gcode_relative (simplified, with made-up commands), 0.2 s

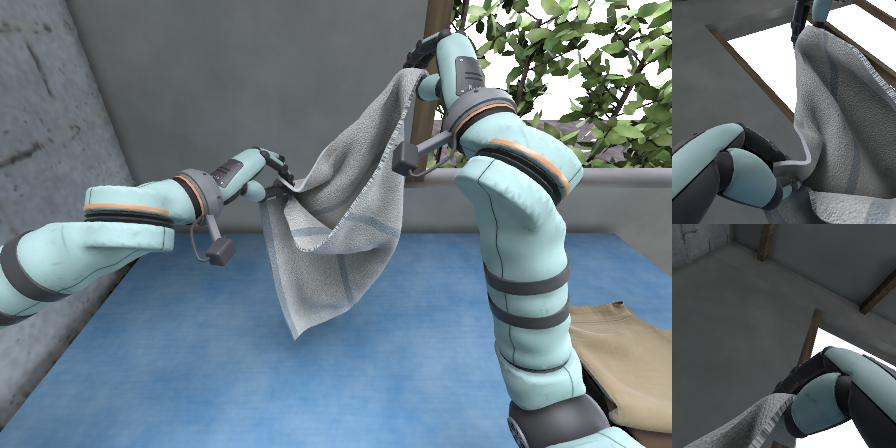R 585 -91 1329, 92 34 -21, 28 -15 95, 0, tips 14 32 104, 18 44 104, 3 40 106. L 574 78 1176, 60 -47 -65, -56 33 -76, 0, tips 15 -38 103, 18 -48 105, 6 -48 104. Base. Head 0 26. Camera 154 1 1388, 84 0 -55, 0 -100 0

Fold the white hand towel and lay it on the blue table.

T1 G91 G1 X-3.8 Y5.3 Z7.3 A-5.0 B2.0 C-3.7 S0.0
T2 G91 G1 X2.7 Y-2.7 Z-7.9 A-1.4 B0.3 C-4.0 S0.0
